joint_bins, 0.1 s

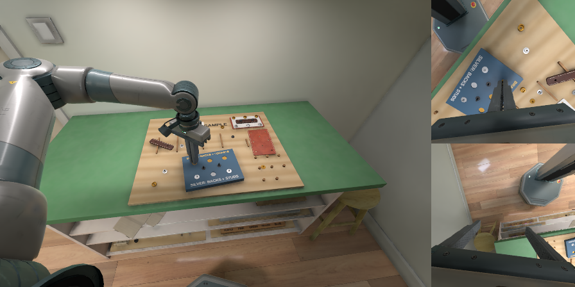R joints 17 109 11 120 -59 104 -147, 347 -493 318, 0 0 -100, 0 100 0, 128. L joints 97 42 -103 119 91 -80 56, 523 187 52, 0 0 -100, 34 94 0, 3. Torso joints 615. Base. Head 12 44. Camera 134 16 544, 70 15 -70, 22 -98 0

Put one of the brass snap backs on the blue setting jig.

128 128 128 128 128 128 128 255 128 128 128 128 128 128 129 0 128 128 128 128 128 128
